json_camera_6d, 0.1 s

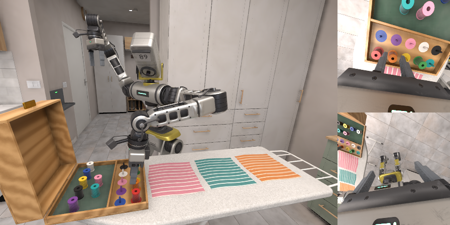R -390 -265 837, -2 97 26, -74 -19 64, 110. L -127 228 548, -17 96 23, -23 -27 94, 34. Base. Camera 1310, 2 -96 -26
{"right": {"position": [-0.390, -0.265, 0.837], "rotation": [-0.668, 0.178, -0.723, -0.744, -0.191, 0.640], "gripper": 0.110}, "left": {"position": [-0.127, 0.228, 0.548], "rotation": [-0.958, -0.105, -0.266, -0.231, -0.265, 0.936], "gripper": 0.034}, "base": [0.000, 0.000, 0.000]}

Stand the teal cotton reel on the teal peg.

{"right": {"position": [-0.390, -0.265, 0.837], "rotation": [-0.668, 0.178, -0.723, -0.744, -0.191, 0.640], "gripper": 0.110}, "left": {"position": [-0.151, 0.225, 0.542], "rotation": [-0.958, -0.104, -0.265, -0.230, -0.266, 0.936], "gripper": 0.034}, "base": [0.000, 0.000, 0.000]}
